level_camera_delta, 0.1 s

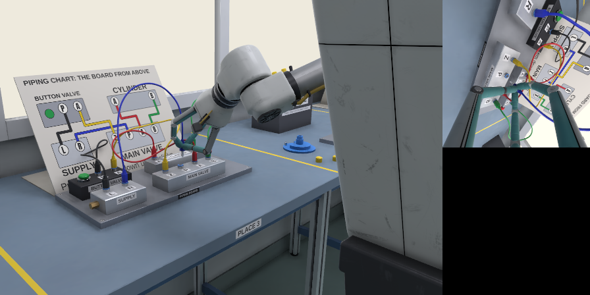R -87 278 937, -46 67 58, -42 -74 52, 2, tips 0 -4 195, 9 2 197, -9 2 197. Base. Camera 1187, 0 29 96, 100 -1 0

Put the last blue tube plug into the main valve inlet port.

R494509499501500501513t500510496i476490489m524490489 B500500500
